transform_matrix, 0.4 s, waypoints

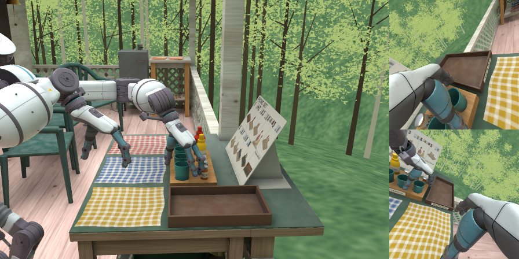R 683 -119 198, 0 0 -100, 100 0 0, 119, tips 21 -14 152, 30 130 154, 6 130 155. L 858 116 90, -1 1 -100, -92 38 2, 117, tips 22 11 153, 30 -127 155, 6 -127 155. Base. Camera 1215 -1056 633, -24 92 -31, 97 26 1
right matrix: 0.000 1.000 0.000 0.683 1.000 0.000 0.000 -0.119 0.000 0.000 -1.000 0.198; gripper: 0.119; thumb: 0.021 -0.014 0.152; index: 0.030 0.130 0.154; middle: 0.006 0.130 0.155
left matrix: -0.381 -0.924 -0.015 0.858 -0.924 0.381 0.013 0.116 -0.007 0.019 -1.000 0.090; gripper: 0.117; thumb: 0.022 0.011 0.153; index: 0.030 -0.127 0.155; middle: 0.006 -0.127 0.155
base: 0.000 0.000 0.000

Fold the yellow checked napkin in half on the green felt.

right matrix: -0.035 0.999 0.000 0.681 0.999 0.035 0.000 -0.120 0.000 0.000 -1.000 0.198; gripper: 0.117; thumb: 0.021 -0.010 0.153; index: 0.030 0.126 0.155; middle: 0.006 0.125 0.155
left matrix: -0.381 -0.924 -0.007 0.858 -0.924 0.381 0.015 0.116 -0.011 0.012 -1.000 0.096; gripper: 0.111; thumb: 0.022 0.005 0.153; index: 0.030 -0.123 0.154; middle: 0.006 -0.124 0.154
